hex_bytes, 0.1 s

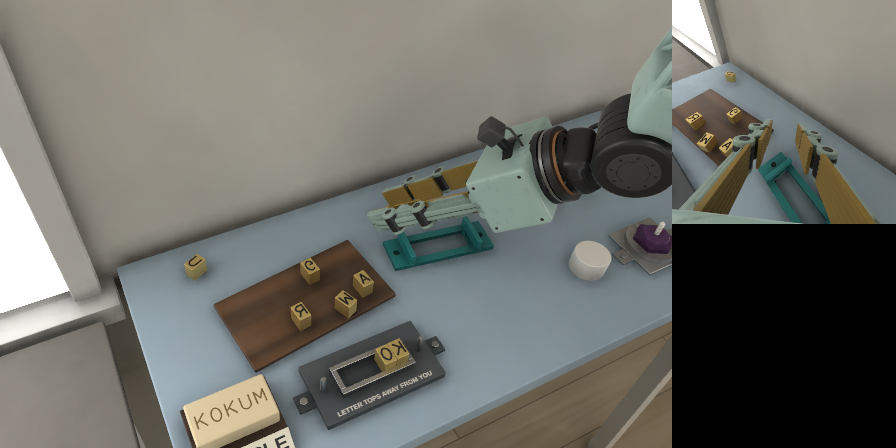R 101 629 625, -69 64 34, 45 3 89, 42. Camera 717, 2 73 68, 100 -3 0

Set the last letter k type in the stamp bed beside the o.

82A88884B780821860C29
